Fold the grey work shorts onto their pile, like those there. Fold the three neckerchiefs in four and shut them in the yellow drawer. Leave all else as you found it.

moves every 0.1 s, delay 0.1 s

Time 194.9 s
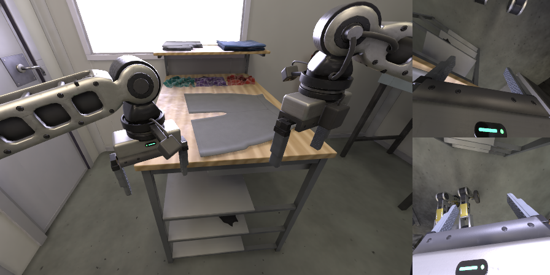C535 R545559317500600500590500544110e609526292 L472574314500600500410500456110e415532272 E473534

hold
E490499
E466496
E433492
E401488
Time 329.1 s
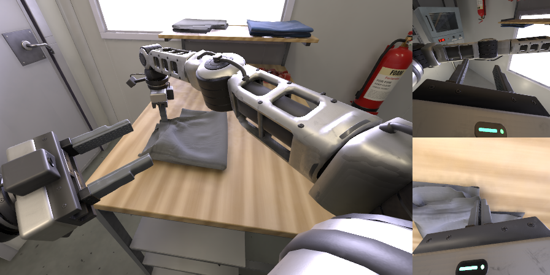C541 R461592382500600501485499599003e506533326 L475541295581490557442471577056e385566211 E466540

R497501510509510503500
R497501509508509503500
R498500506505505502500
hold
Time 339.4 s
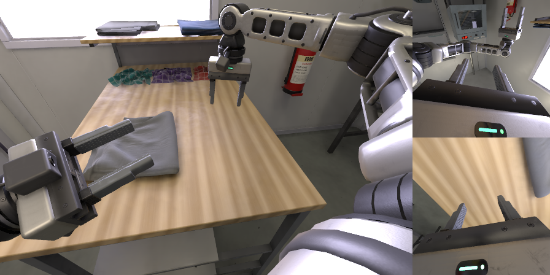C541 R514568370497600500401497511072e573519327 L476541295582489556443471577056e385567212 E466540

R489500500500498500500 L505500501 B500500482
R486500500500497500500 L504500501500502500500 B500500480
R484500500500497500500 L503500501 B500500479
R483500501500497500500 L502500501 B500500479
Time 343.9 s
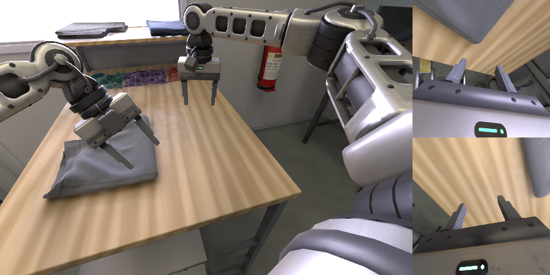C541 R494568370497600500400497498072e556517332 L463573320543590495571470564065e407536259 E466540

L493512512502510516500
L492511511502510516500
L492511512502510516500
L491511512502510516500
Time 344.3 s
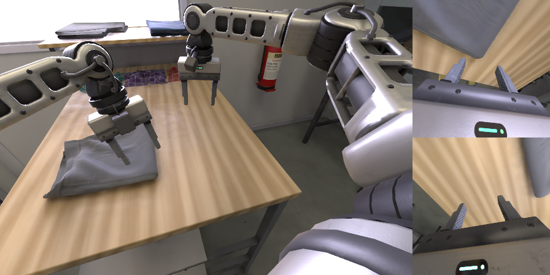C541 R494568370497600499400497498072e556517332 L459579325518598493586488550068e418531266 E466540

L492510512501510515500
L493508511501509514500
L494508510502508512500
L495506508502506509500
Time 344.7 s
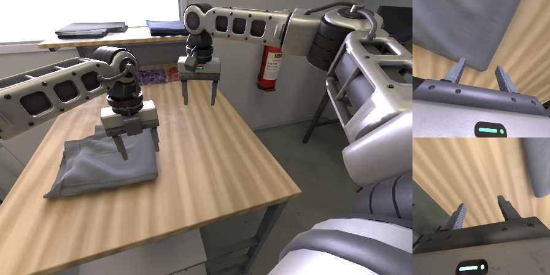C541 R494568370497600499400497498072e556517332 L456583330498600493592505538068e426530269 E466540

L496504505501504506500
L498502503500502504500
hold
hold
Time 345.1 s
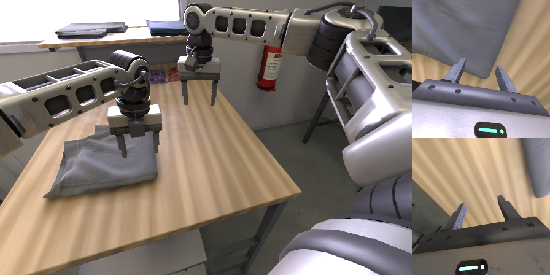C541 R494568370497600499400497498072e556517332 L455585332487599495594514532068e430529270 E466540

hold
L501503500
L502507500
L502512500
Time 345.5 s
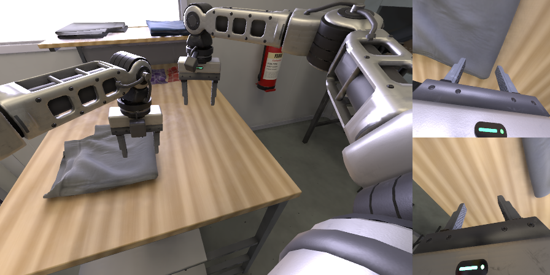C541 R494568370497600499400497498072e556517332 L455585332487599495594514532068e430529270 E466540

L502515501
L502516501
L502516500
L501516500
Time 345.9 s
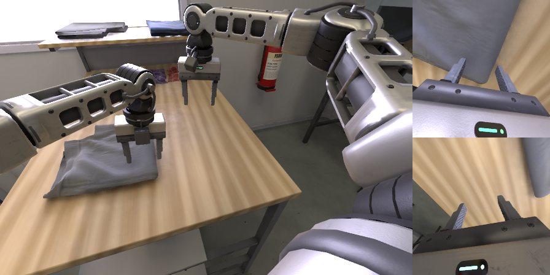C541 R494568370497600499400497498072e556517332 L456592333487599495594514532068e431533271 E466540

L500516500
L500513500
L500509500
L500506500500500500503
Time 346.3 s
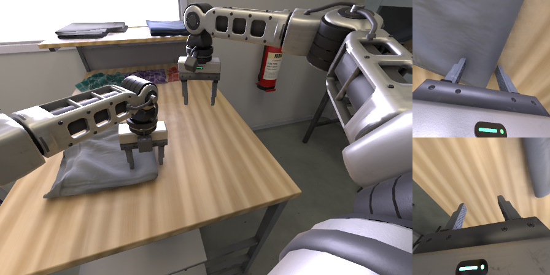C541 R494568370497600500400497498072e556517332 L456597333487599495594514532067e432536271 E466540

hold
hold
hold
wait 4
L499505500500500501495
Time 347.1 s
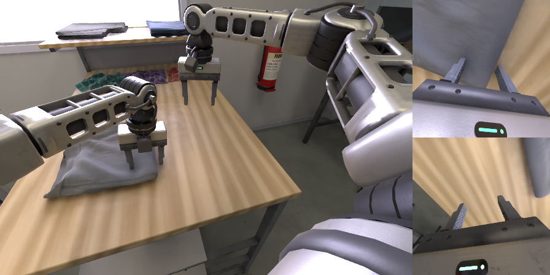C540 R494568370497600500400497498072e556517332 L456597333487599496594513532069e431536271 E466540

L498505499500500501488
L496505499
L493504498499499501492
L492504498
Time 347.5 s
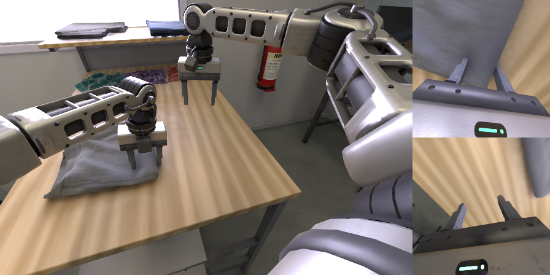C541 R494568370497600500400497498072e556517332 L455597333488599496594513533050e430536270 E466540

L494503498499500501492
L493503498
L495503498500500500493
L495502498
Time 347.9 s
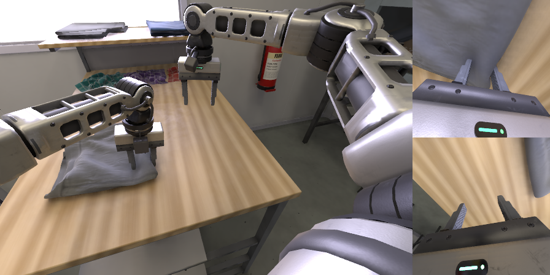C541 R494568370497600500400497498072e556517332 L453597332487599495594514532037e428536270 E466540

L496503498500500500493
L495503498
L495503498500500500492
L495503498
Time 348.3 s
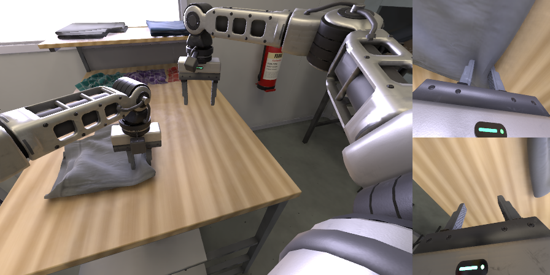C541 R494568370497600500400497498072e556517332 L452597331487599496594514532025e427536270 E466540

L495503498500500500490
L496503499499500500490
L498504500499499499493
hold
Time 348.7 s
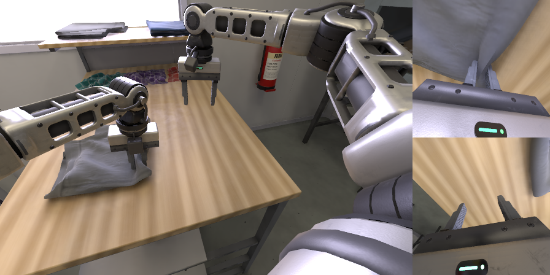C541 R494568370497600500400497498072e556517332 L451597331487599495594514532016e426535269 E466540

L498504499500500500492
L498504499500500500492
L498505500500500500493
L499505500500500500493
L499504499500500500493
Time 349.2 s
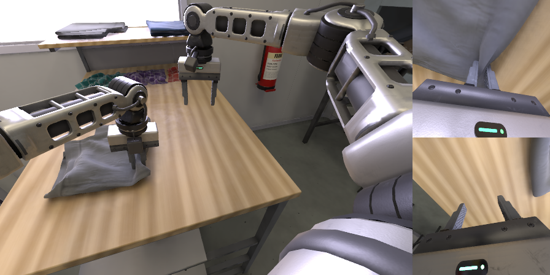C541 R494568370497600500400497498072e556517332 L451597331487599496594514532014e426535269 E466540

hold
hold
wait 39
L500502498
L501499497500500499500
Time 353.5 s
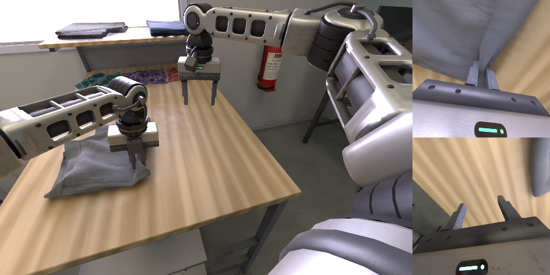C541 R494568370497600500400497498072e556517332 L451596331487599496594514532013e425535269 E466540

L503496495500501498500
L506494493501503497500
L508495491501504497500
L509497489500505498500
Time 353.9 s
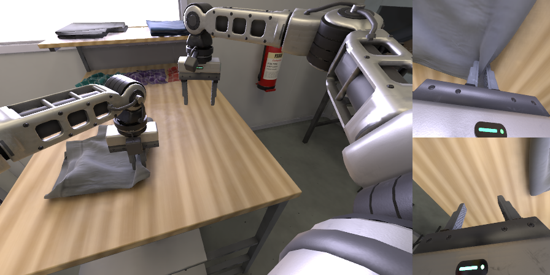C541 R494568370497600499400497498072e556517332 L453595329490599497595511530013e423534268 E466540

L510499488500506499500
L511499487500506499500
L510499486500506499500
L510499485500506499500
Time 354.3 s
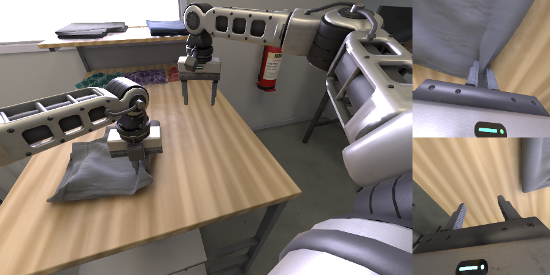C541 R494568370497600499400497498072e556517332 L457594323491600498597509522012e419534266 E466540

L511500484500506499500
L512500483500506499500
L513500482499506499500
L513500482499506499500
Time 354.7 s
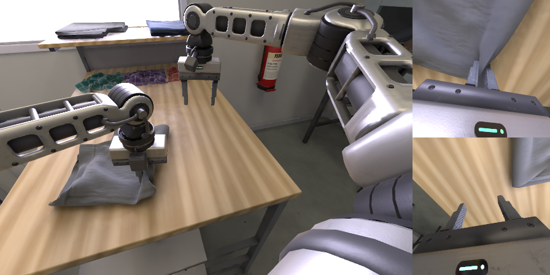C541 R494568370497600499400497498072e556517332 L461594316492600499599508513012e416534265 E466540

L511500483500506499500
L510500484500505499500
L508500488500503499500
L506500491500502500500
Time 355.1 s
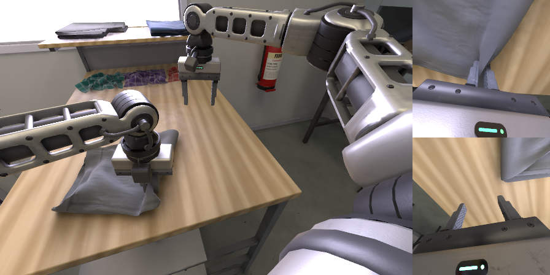C541 R494568370497600499400497498072e557517332 L466594309493600500600507505012e414534264 E466540

L503500495
L501500498500501500500
hold
hold
hold
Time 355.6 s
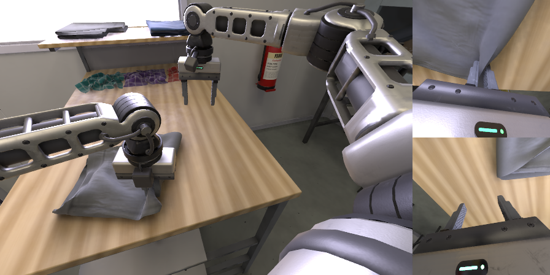C541 R494568370497600499400497498072e556517332 L467594307493600500600507504012e414533264 E466540

hold
R495501496
R489502492500501501500
R483503487500501502500
R479505484500501503500
R478507483500502503500
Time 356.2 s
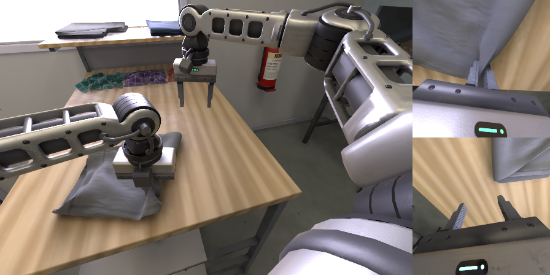C541 R490569367496600500400496499072e555517332 L467594307493600500600507504012e414534263 E466540

R480509483500502502500
R481511484500502502500
R482512484500502503500e494501501
R484513485500502503500
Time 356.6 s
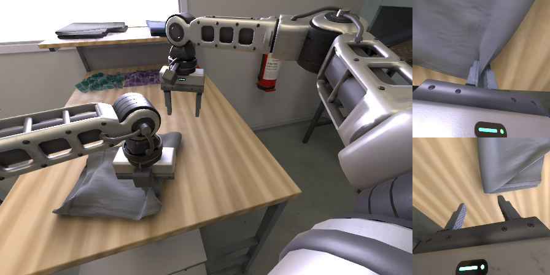C541 R481573360492600500400492502072e552519333 L467594307493600500600507504012e414534264 E466540

R485514486500502503500
R486517486500502503500
R487519487500502502500
R491517490500502502500
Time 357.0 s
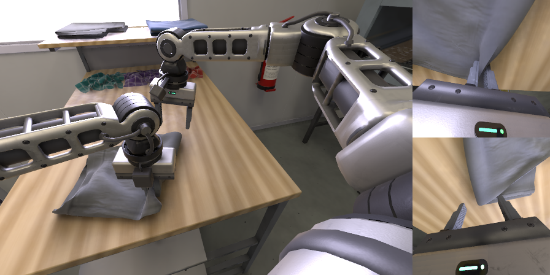C541 R474579353488599500401488505072e550520333 L467594307493600500600507504012e414533263 E466540

R494513493
R498507496
hold
R500500500
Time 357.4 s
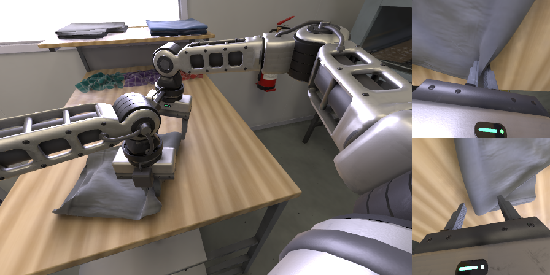C541 R471585350486599501401486507072e549523334 L467594307493600500600507504012e414533263 E466540

hold
hold
R499503500
R499507500
R499511500
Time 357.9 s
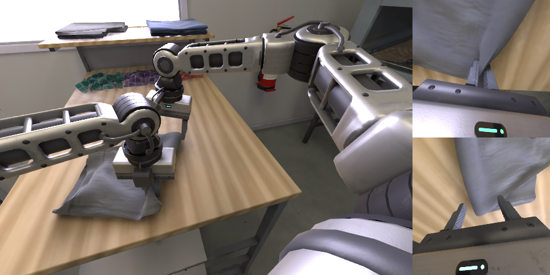C541 R471585350486599501401486507072e549523334 L467594307493600500600507504012e414534264 E466540

R499514500
R499516500e496504501
R499516499e498502500
R499516499
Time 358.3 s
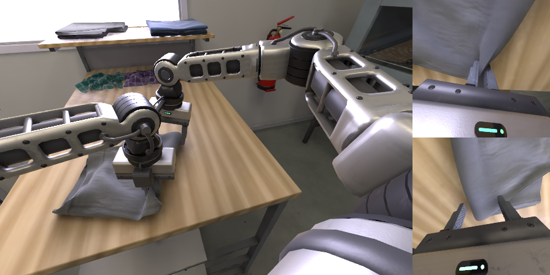C541 R470591350486599501401486507072e548525334 L467594307493600500600507504012e414534263 E466540

R500515500
R500512501
R500508500
R500505500
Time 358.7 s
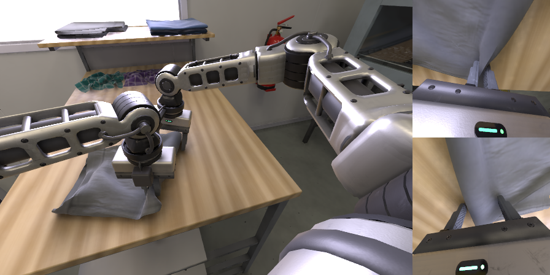C541 R470596350486599501401486507072e547527334 L467593307493600500600507504012e414533263 E466540

hold
hold
R499504500500500500492
R497504500500500501485
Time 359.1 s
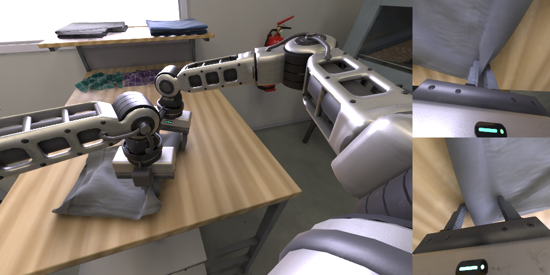C541 R470596350487599501401487507072e546527335 L467593308493600500600507504012e414533264 E466540

R495503500
R496502500500500501490
R494502500500500500490
R496502500500500500494
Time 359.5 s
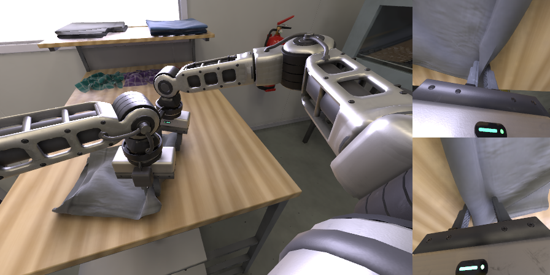C541 R469597350486599501401486506048e546527335 L467593307493600500600507504012e413533264 E466540

R496502500
R496502500500500500493
R495502500
R496502500500500499492
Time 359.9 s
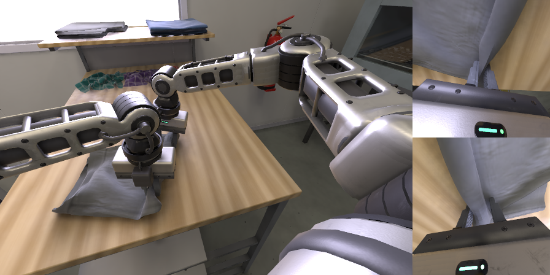C541 R467597350486599501401486506036e544527335 L467593307493600500600507504012e413533264 E466540

R496501500
R496502500499500500491
R496502500
R496502500500500500490
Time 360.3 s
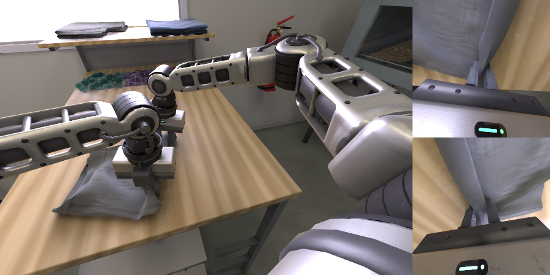C541 R465596351486599501401486507022e542527335 L467593307493600500600507504012e414533264 E466540

R497502500500500500490
R499503500500500499505
hold
R499503500500500500497
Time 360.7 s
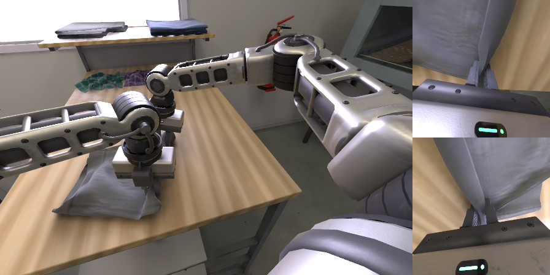C541 R464596351486599501401486506023e541527335 L467593307493600500600507504012e413533264 E466540

hold
hold
R500500500
hold
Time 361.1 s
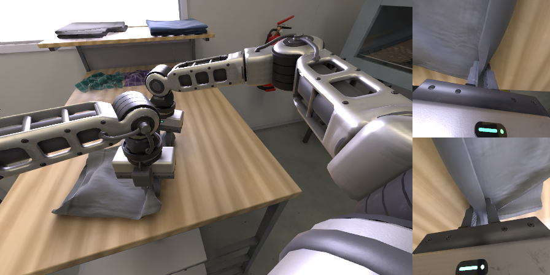C541 R464596351486599501401486506021e541527335 L467593307493600500600507504012e413533264 E466540

hold
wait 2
R500501500500500500490
R500501500500500500490
R500501500500500500496
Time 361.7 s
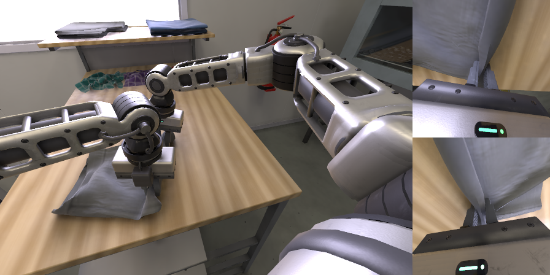C541 R464596351486599501401486506017e541527335 L467593307493600500600507504012e414533264 E466540

hold
R500502500500500500491
hold
hold
hold
R500502500500500500492
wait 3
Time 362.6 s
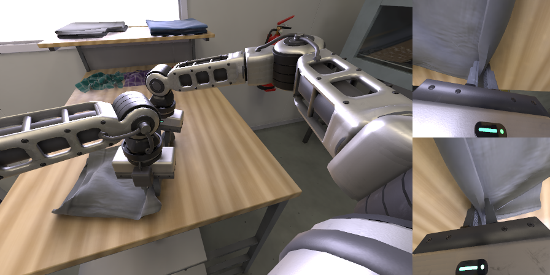C541 R464596351486599501401486506016e541527335 L467593307493600500600507504012e414533264 E466540

R499497501 L498497500500500501500
R499492501499498499500 L496493500
R497485501500497500500 L494488501500501503500
R496479501500496500500 L493484501500501504500
R496473500500495500500 L493478500500501504500
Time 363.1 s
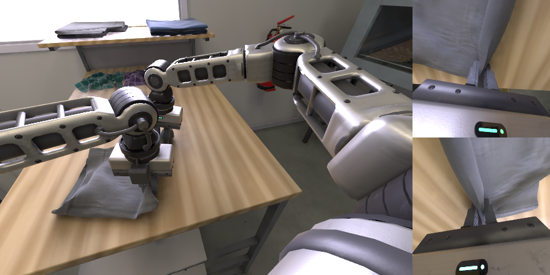C541 R464592351486599501401486504014e541526334 L465591308491600500600509504012e413531263 E466540

R495470500500496500500 L492475499499501504500
R495468500500498501500 L493471499499502503500
R495468500e498485497 L494470500500501502500
R495469499500501501500e498485497 L494469499500501502500
